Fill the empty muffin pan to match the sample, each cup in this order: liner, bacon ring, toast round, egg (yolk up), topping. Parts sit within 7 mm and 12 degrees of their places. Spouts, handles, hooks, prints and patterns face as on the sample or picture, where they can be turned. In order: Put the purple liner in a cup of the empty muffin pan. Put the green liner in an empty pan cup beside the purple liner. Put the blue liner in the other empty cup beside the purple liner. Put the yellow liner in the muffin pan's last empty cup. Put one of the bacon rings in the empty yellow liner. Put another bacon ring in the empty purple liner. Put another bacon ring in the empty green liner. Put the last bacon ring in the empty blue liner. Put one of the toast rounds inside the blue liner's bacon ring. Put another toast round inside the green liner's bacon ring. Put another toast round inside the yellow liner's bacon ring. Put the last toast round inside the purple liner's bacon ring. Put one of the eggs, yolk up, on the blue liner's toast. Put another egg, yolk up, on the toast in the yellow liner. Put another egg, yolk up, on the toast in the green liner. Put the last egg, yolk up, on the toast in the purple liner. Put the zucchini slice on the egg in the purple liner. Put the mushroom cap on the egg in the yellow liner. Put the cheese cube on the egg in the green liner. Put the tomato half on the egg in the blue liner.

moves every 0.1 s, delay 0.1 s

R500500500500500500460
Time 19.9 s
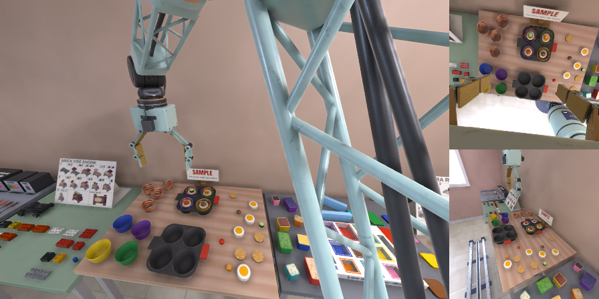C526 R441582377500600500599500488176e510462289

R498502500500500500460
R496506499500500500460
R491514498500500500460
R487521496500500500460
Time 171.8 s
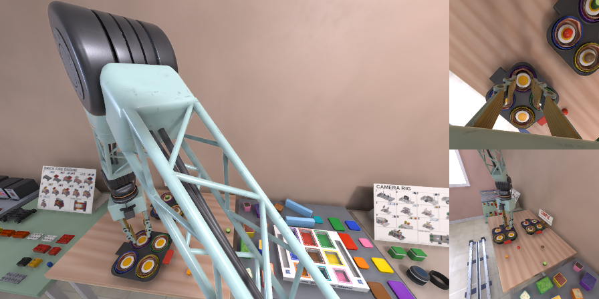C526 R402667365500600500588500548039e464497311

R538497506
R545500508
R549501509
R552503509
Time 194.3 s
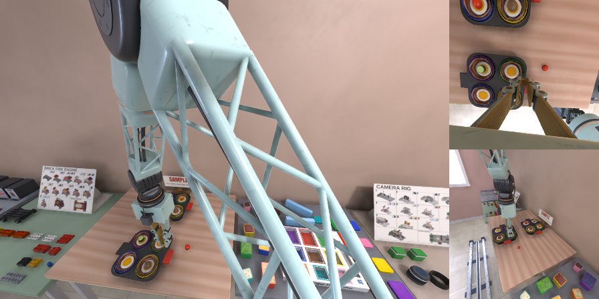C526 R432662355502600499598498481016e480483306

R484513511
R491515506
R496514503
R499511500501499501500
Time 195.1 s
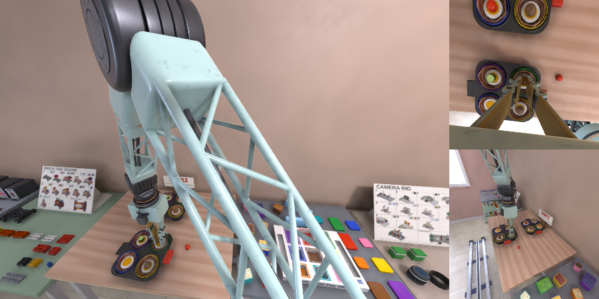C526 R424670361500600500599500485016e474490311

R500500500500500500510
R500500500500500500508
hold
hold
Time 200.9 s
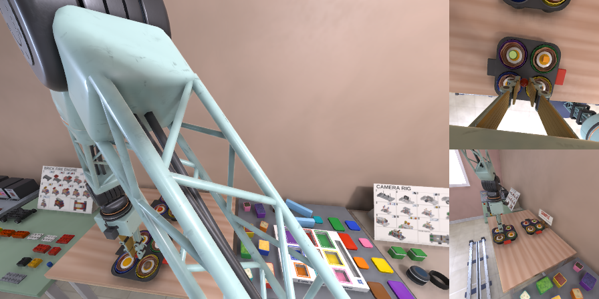C526 R408665344502600501599498485025e465489299

R478503493
R486501495
R493501497
R497501499
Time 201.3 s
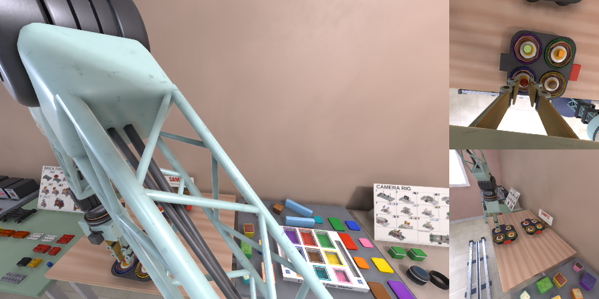C526 R397667340501600500599499485025e459492297

hold
hold
hold
R500504500
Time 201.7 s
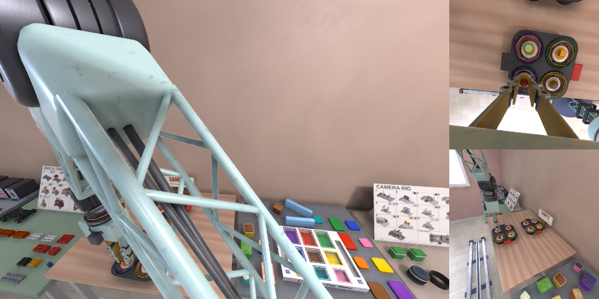C526 R396667340500600500599500485025e459492297

R500508501
R500511501
R500510500
R500506500
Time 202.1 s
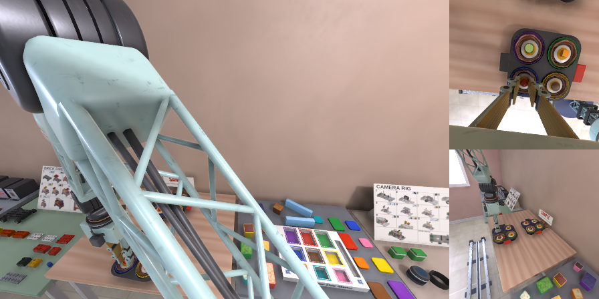C526 R396670340500600500599500485025e458494298

hold
hold
R500500500
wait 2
R500500500500500500503
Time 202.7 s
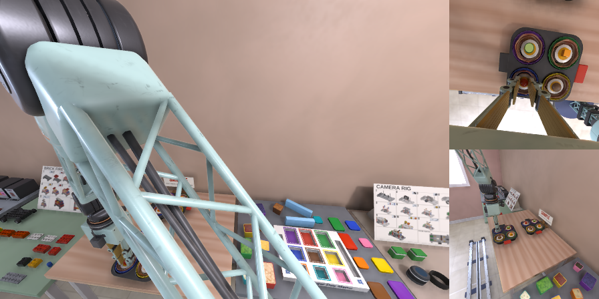C526 R396671341500600500599500485025e457495298

hold
hold
hold
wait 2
R500494500
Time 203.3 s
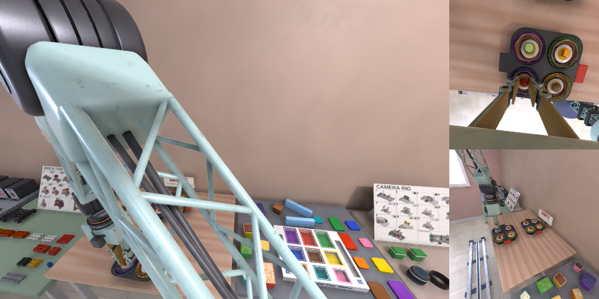C526 R396671341500600500599500485028e457495298

R500488500
R500484500
R500485500
R500489500
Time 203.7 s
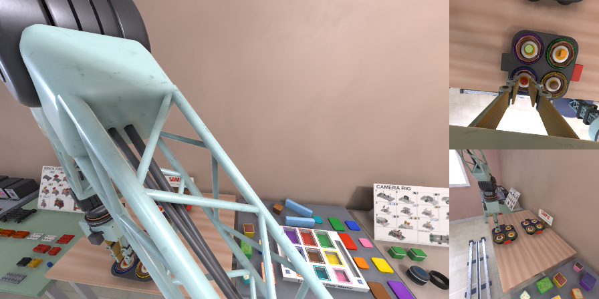C526 R396666341500600500599500485028e460492297

R500494500
hold
hold
hold
R500497500500500500540
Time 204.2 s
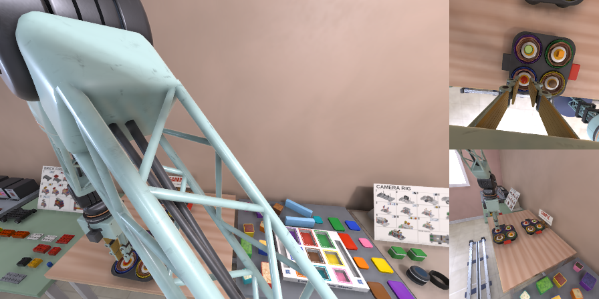C526 R396664341500600500599500485028e461491296

R500492500500500500540
R500486500500500500540
R500481500500500500540
R500475500500500500540
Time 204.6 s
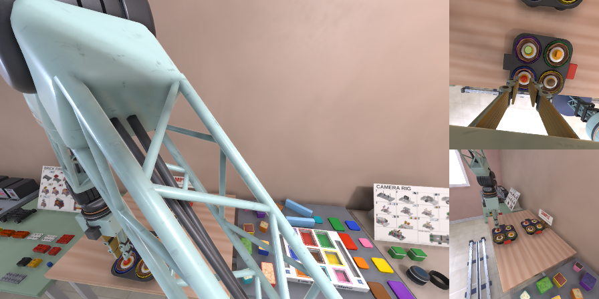C526 R396661340500600500599500485028e462489295

R500471500500500500540
R499470500500500500540
R500472500499500499540
R500476500499500499540
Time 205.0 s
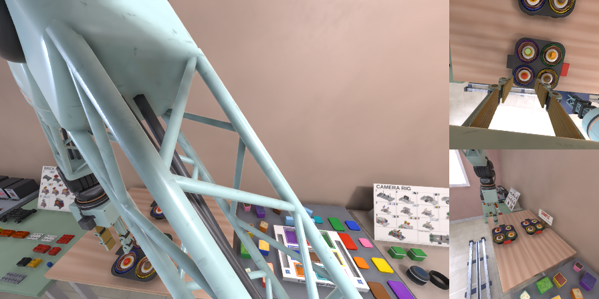C526 R396647340499600501599501485071e468483291

R500482500500500499540
R499488500500500500537
R499492500
R501496501
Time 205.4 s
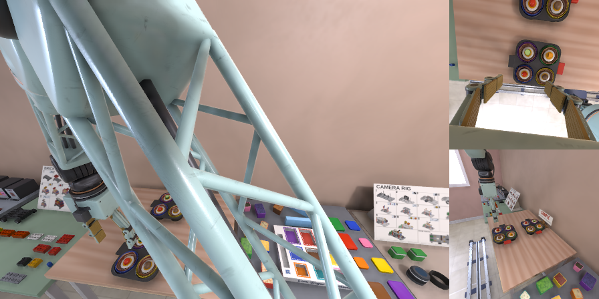C526 R396639340500600500599500485128e471480289

hold
R500500500
hold
hold
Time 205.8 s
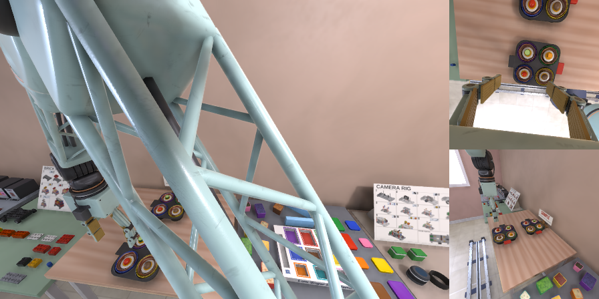C526 R396639341500600500599500485130e472480289

hold
hold
hold
hold
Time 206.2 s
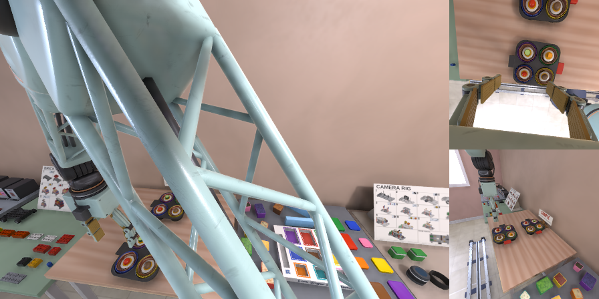C526 R396639341500600500599500485130e472480289

hold
hold
hold
hold
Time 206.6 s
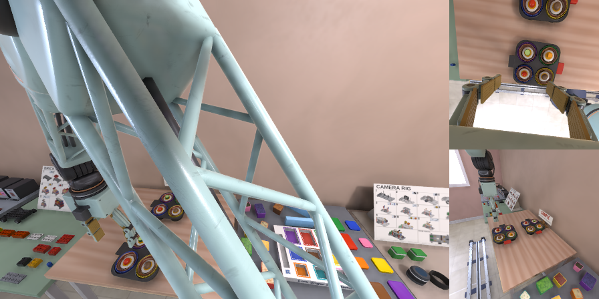C526 R396639341500600500599500485130e472480289

done
